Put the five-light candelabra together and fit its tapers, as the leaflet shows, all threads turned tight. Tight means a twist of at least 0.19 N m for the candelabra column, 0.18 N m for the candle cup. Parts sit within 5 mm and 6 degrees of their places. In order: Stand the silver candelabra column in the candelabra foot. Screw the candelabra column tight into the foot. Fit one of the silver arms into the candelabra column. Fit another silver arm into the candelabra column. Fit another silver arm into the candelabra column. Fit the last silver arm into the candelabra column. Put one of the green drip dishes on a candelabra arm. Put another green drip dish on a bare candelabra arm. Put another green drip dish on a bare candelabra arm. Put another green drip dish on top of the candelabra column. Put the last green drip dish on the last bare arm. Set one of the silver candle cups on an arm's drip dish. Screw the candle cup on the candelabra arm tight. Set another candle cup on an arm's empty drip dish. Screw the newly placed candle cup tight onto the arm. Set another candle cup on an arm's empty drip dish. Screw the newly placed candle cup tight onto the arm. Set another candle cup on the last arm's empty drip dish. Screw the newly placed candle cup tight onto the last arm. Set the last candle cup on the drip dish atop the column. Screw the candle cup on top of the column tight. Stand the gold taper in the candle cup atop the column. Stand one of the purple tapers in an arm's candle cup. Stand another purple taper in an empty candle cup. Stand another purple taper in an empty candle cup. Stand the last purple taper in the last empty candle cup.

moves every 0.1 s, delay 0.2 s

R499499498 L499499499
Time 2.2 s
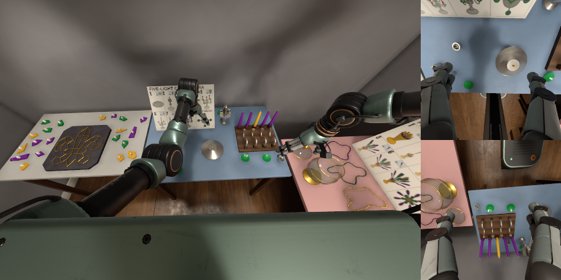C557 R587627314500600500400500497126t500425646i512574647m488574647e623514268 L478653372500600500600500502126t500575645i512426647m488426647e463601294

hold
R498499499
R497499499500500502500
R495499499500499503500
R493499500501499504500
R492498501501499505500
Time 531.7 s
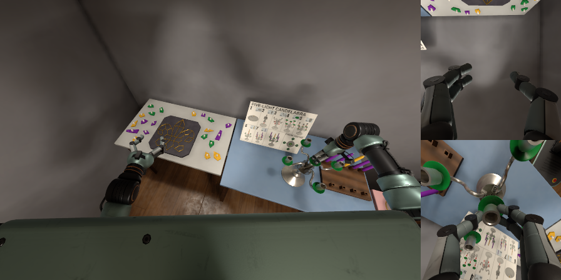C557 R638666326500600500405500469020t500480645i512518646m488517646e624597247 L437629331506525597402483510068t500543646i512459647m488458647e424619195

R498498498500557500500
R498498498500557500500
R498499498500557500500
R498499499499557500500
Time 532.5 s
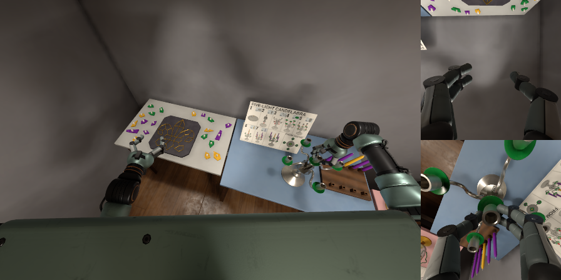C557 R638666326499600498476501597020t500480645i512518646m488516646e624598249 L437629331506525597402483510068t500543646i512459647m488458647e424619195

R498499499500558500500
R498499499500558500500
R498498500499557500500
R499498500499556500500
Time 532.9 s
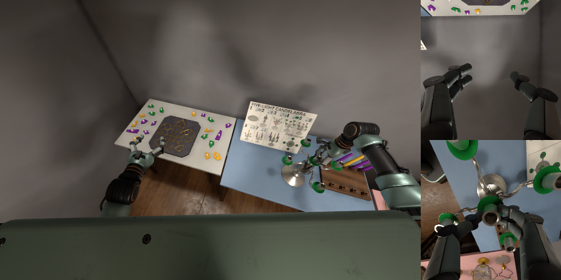C557 R638666326499600499555501583020t500480645i512518646m488516646e624598249 L437629331506525597402483510068t500543646i512459647m488458647e424620196

R499499500500557500500
R499499500500556499500
R499499500500558500500
R499499500500557500500
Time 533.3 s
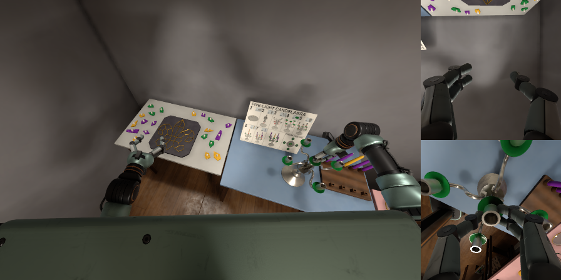C557 R638666326498600499599502516020t500480645i512518646m488516646e624598249 L437629331506525597402483510068t500543646i512459647m488458647e424620196

R500499499500558500500
R500499499499558500500
R500499499499556500500
R500499499500556500500
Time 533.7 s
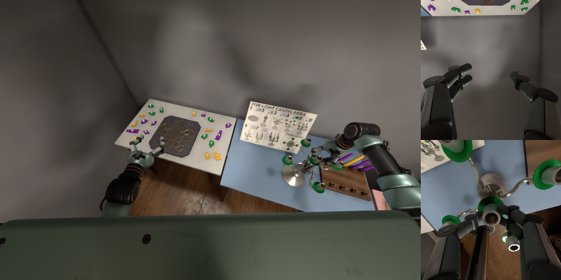C557 R637666326498600500579502438020t500480645i512518646m488516646e625597248 L437629331506525597402483510068t500543646i512459647m488458647e424620195

R500499499500553499500
R500499499500535500500
R500499498500513500500
hold
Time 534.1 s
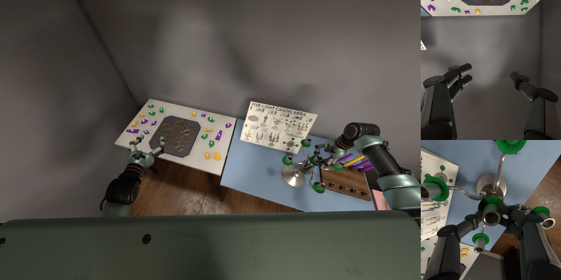C557 R638666326499600501511501401020t500480645i512518646m488517646e625597248 L437629331506525597402483510068t500543646i512459647m488458647e424620195

hold
R500499498500499500500t500509497i500493498m500495499
Rt500503499i500498499m500498499
R500499498500499500500t500499500i500501500m500501500
R500499498500495500500t500498500i500502500m500502500
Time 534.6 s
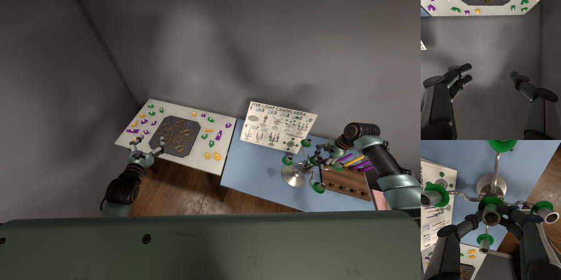C557 R638666326499600501509501400021t500480645i512518646m488517646e625597248 L437629331506525597402483510068t500543646i512459647m488458647e424620195

R500499498500477500500t500497500i500503500m500504500
R500499498500458500500i500504500
R499499499501448500500t500498500i500503500
R499498499501447500500
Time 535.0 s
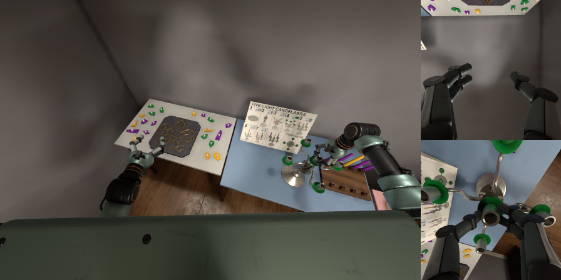C557 R638666326499600500523501403025t500477645i512520646m488518646e625597248 L437629331506525597402483510068t500543646i512459647m488458647e424620195

R499498499500445500500
R499498499500445500500
R498499499501446500500t500501500m500502500
R499499500501445500500t500501500i500501500m500503500
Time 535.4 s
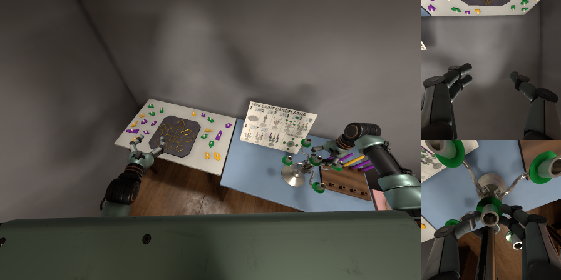C557 R638666326499600499589501454030t500475645i512523646m488521646e624597248 L437629331506525597402483510068t500543646i512459647m488458647e424620195

R499499499500446500500t500499500m500503501
R499498499500446500500t500499500
R499498499501445500500
R499498499501445500500
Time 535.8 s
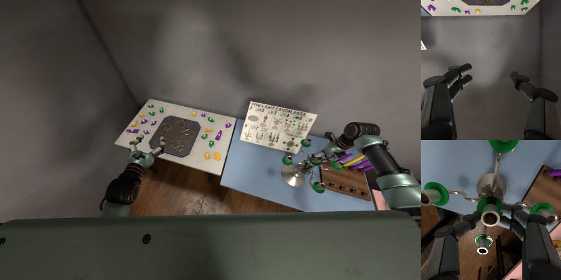C557 R638666326499600499598501521031t500475645i512524646m488523646e624598248 L437629331506525597402483510068t500543646i512459647m488458647e424620195

R499499499500446500500
R499499499500447500500
R499499499500446500500
R499498499500446500500
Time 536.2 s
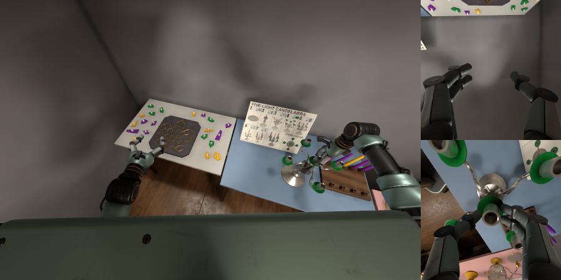C557 R638666326499600499554501584032t500474645i512524646m488524647e624598248 L437629331506525597402483510068t500543646i512459647m488458647e424620195

R499498499500445500500
R499499499500446500500
R499499499500446500500
R499499499501446501500
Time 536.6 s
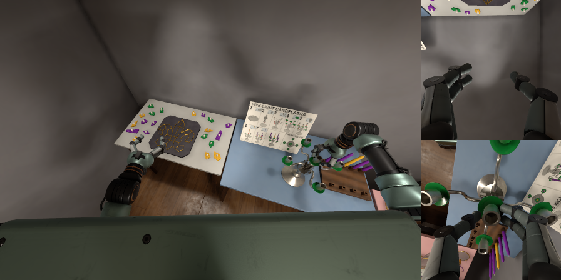C557 R638666326500600499469501595032t500474645i512524646m488524647e624598249 L437629331506525597402483510068t500543646i512459647m488458647e424620195

R499499499501445501500
R499499499500446500500
R499498499500445500500
R499498499501446500500
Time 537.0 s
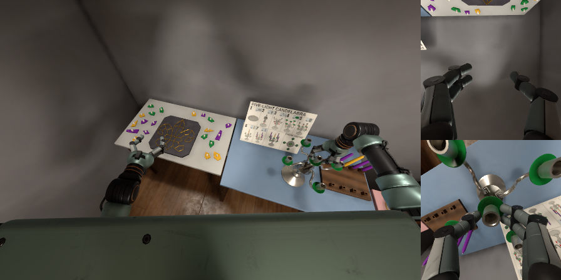C557 R638666326500600499416500554032t500474645i512524646m488524647e624598248 L437629331506525597402483510068t500543646i512459647m488458647e424620195

R500498499501446500500
R500499499501445500500
R499499498500445500500
R499499498500445500500
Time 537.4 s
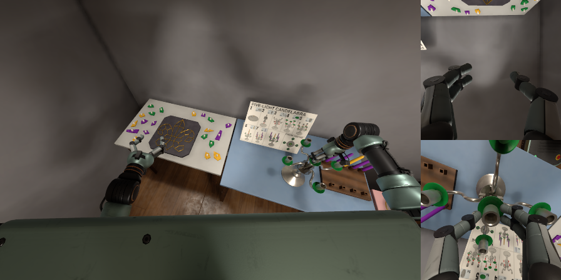C557 R638666326500600500402500479032t500474645i512524646m488524647e624597248 L437629331506525597402483510068t500543646i512459647m488458647e424620195

R499499499501445500500
R499499499501449500500
R499499499500468500500
hold
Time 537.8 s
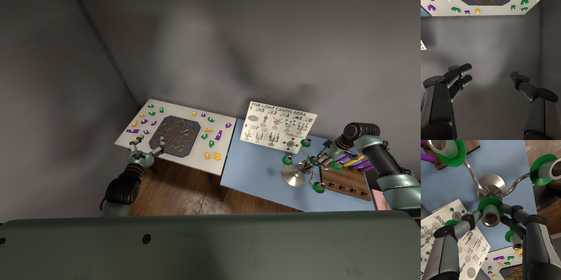C557 R638666326499600500447500415032t500474645i512524646m488524647e625597248 L437629331506525597402483510068t500543646i512459647m488458647e424620195

hold
hold
R498498499t500505500i500496500m500495500
hold
R498498499500501500500m500495500
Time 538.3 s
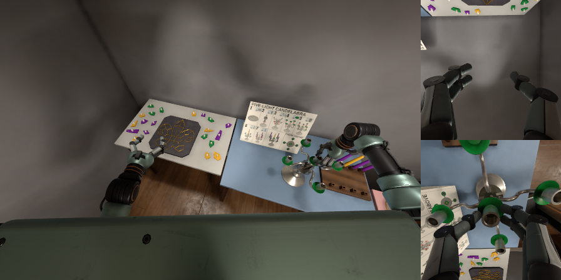C557 R638666326499600500473500404032t500475645i512524646m488524647e625597248 L437629331506525597402483510068t500543646i512459647m488458647e424620195

R499499499500502500500t500499500i500496501m500496500
R499499499500507500500t500499500i500496501m500497500
R499499499500514500500t500504499i500499500m500498499
R499498499500531499500t500509497i500497498m500495498
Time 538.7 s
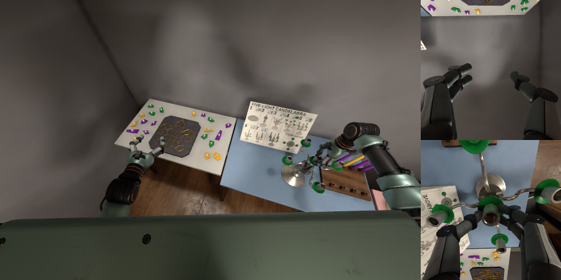C557 R637666326499600500471500404025t500478646i512520646m488519647e624597248 L437629331506525597402483510068t500543646i512459647m488458647e424620195

R499499499500547499500t500507498i500499498m500496498
R499499498500554500500i500497499
R499498498500556500500t500507498i500496499m500496499
R499498498500558500500t500508498m500495499
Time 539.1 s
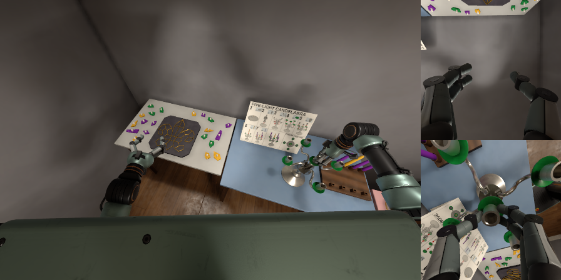C557 R637666326500600500427500431021t500479645i512518646m488517646e624597248 L437629331506525597402483510068t500543646i512459647m488458647e424620195

R498498498500557500500t500509497i500495498m500494498
R498498498499557500500t500511497i500494498m500493498
R498498499499557500500t500512496i500493497m500492497
R498498499500557500500
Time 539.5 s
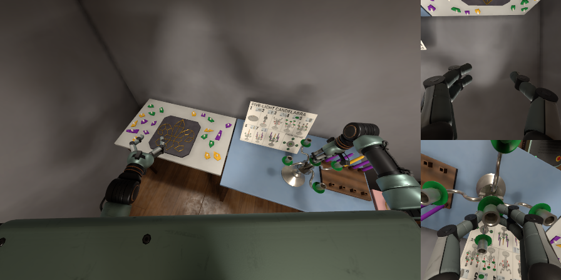C557 R638666326500600500400500497021t500480645i512518646m488517646e624597248 L437629331506525597402483510068t500543646i512459647m488458647e424620195

R498498499500557499500t500512495i500492497m500491497
R498498499500557500500i500492498
R498498499500557500500t500512496
R498498499500556500500
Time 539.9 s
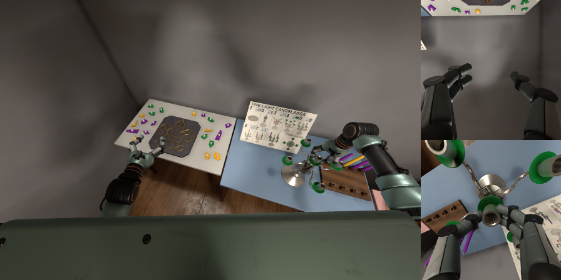C557 R637666326500600499438501579019t500480645i512518646m488517646e624598248 L436629331506525597402483510068t500543646i512459647m488458647e424620195

R498498499499557500500
R498498499499557500500
R498499499500557500500
R499499499500557499500
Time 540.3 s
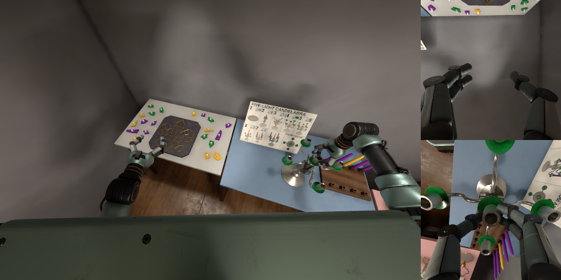C557 R637666326499600499505501600020t500480645i512518646m488517646e624598249 L437629331506525597402483510068t500543646i512459647m488458647e424620195

R499498499500557499500
R499498499500557500500t500510496i500493498m500492498
R499499499500557500500t500512496
R499499499499557500500
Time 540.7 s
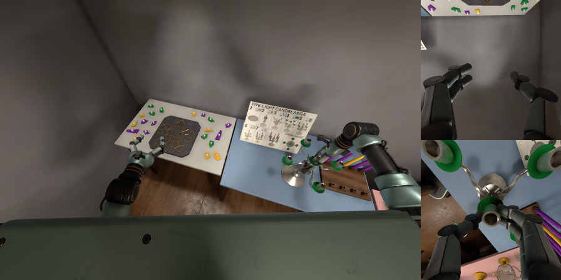C557 R637666326499600499577501564019t500481645i512518646m488517646e624598249 L437629331506525597402483510068t500543646i512459647m488458647e424620195

R499499499499558500500t500510497i500494498
R499499499500558500500t500511496i500493497
R499499499500557500500
R499499499500556500500t500510496i500493498
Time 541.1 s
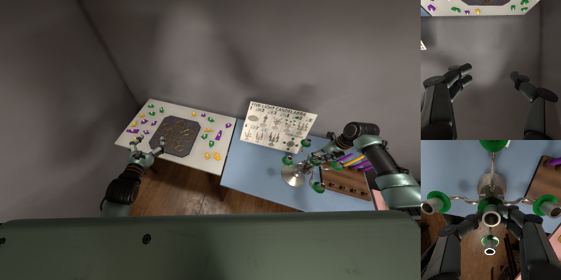C557 R637666326498600499599502486020t500481645i512518646m488517646e624598249 L437629331506525597402483510068t500543646i512459647m488458647e424620195

R499499498500557500500
R499499498499557500500
R499499498499554500500i500494498m500493497
R499499498500533500500t500511496i500494498m500493498
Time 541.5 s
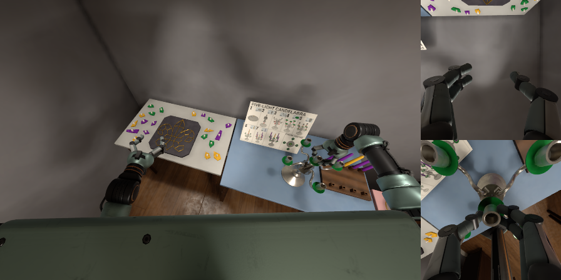C557 R637666326498600501557501418020t500480645i512518646m488517646e624597248 L437629331506525597402483510068t500543646i512459647m488458647e424620195

R499499498500514499500
Rt500512496i500493498m500492498
R499499498500500500500m500492497
hold
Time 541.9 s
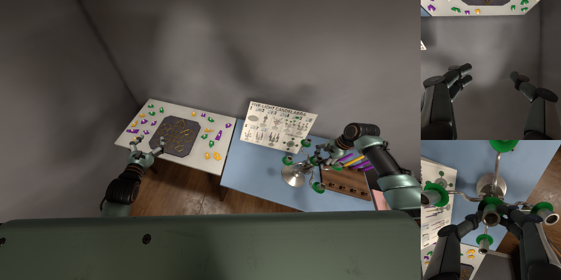C557 R638666326499600501509501400020t500480645i512518646m488517646e624597248 L437629331506525597402483510068t500543646i512459647m488458647e424620195

hold
Rt500509497i500495498m500494498
R499498498500499500500t500503499i500498500m500498500
Rt500499500i500501500m500501500
R499499498500495500500t500498500i500502500m500502500
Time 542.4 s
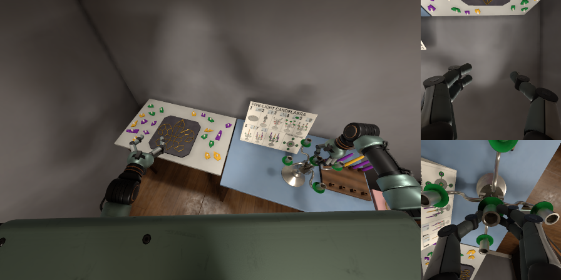C557 R638666326499600501509501400020t500480645i512517646m488516646e624597248 L437629331506525597402483510068t500543646i512459647m488458647e424620195

R499499498500478500500t500497500i500504500m500504500
R499499499501458500500t500497500i500505500m500505500
R499498499501447500500t500497500
R499498499501445500500i500502500m500502500
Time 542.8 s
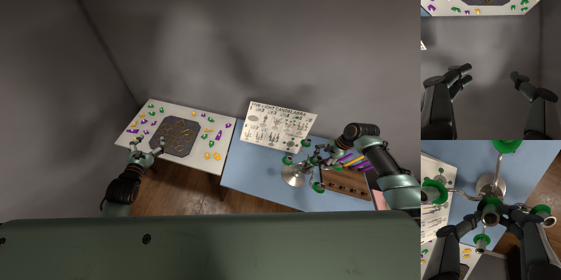C557 R638666325499600500522500403025t500477646i512519646m488519646e624597248 L437629331506525597402483510068t500543646i512459647m488458647e424620195

R499498499500445500500t500499500i500501500m500502500
R499499499500446500500i500501500m500502500
R499499499501446500500
R499498500501445500500
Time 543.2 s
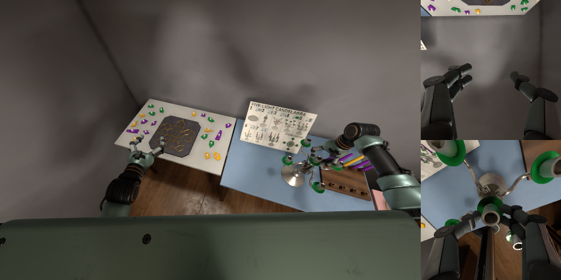C557 R637666326498600500584501446031t500474646i512523646m488522646e624597248 L437629331506525597402483510068t500543646i512459647m488458647e424620195

R499498499501446500500m500501500
R499499499500446500500i500501500
R499499499500446500500
R499498500501446500500
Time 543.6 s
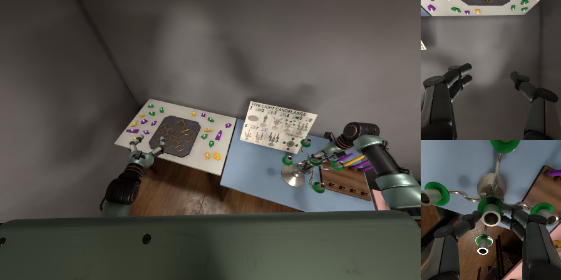C557 R637666326498600499598502521033t500474646i512524646m488524646e624598248 L437629331506525597402483510068t500543646i512459647m488458647e424620195

R499499499501446500500
R499499499500445500500
R499499499500446500500
R499498499500445500500
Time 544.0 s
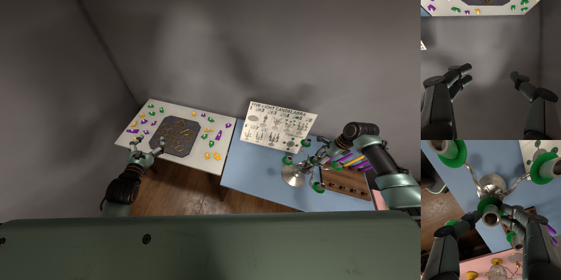C557 R637666326499600499546501589033t500474646i512525646m488524646e624598249 L437629331506525597402483510068t500543646i512459647m488458647e424620195

R499499498500446500500
R499499499500445500500
R499499499501446500500
R499498499501446501500
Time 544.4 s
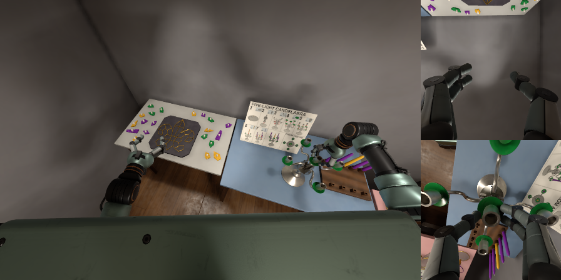C557 R637666326500600498479501598033t500474646i512525646m488524646e624598249 L437629331506525597402483510068t500543646i512459647m488458647e424620195

R499498499500445500500
R500498499500445500500
R499499499501446500500
R499499499501447500500
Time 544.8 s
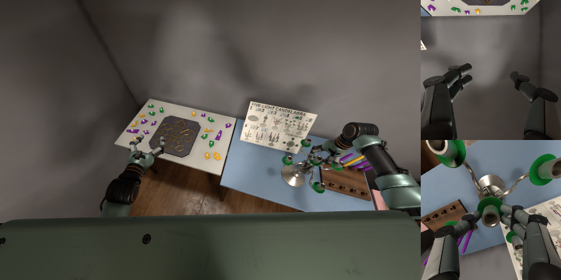C557 R637666326500600499416501554033t500474646i512525646m488524646e624598248 L437629331506525597402483510068t500543646i512459647m488458647e424620195

R499499499500445500500
R500498498500446500500
R499499498500446500500
R499499499501445500500
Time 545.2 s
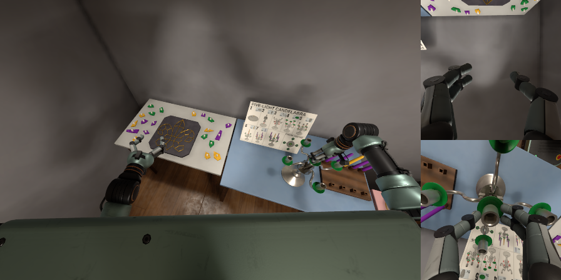C557 R637666326500600500405500470033t500474646i512525646m488524646e624598248 L437629331506525597402483510068t500543646i512459647m488458647e424620195

R499499499501446500500
R500498499501449500500
R499498499500467500500
hold
